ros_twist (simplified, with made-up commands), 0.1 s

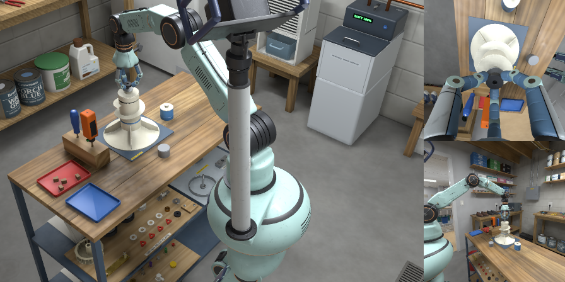R 568 -254 1031, 1 0 -100, -80 59 0, 26, tips 0 -20 146, 19 10 146, -18 10 146. Base. Camera -331 1098 2045, 29 -72 -63, -92 -40 3

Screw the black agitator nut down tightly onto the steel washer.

twist: {linear: {x: 0.001, y: 0.000, z: -0.004}, angular: {x: 0.00, y: 0.00, z: 0.00}}
gripper: {position: 0.011}
thumb: {thumb_x: 0.000, thumb_y: 0.000, thumb_z: 0.000}
index: {index_x: 0.000, index_y: 0.000, index_z: 0.000}
middle: {middle_x: 0.000, middle_y: 0.000, middle_z: 0.000}
cmd_vel: {linear: {x: 0.000, y: 0.000}, angular: {z: 0.00}}
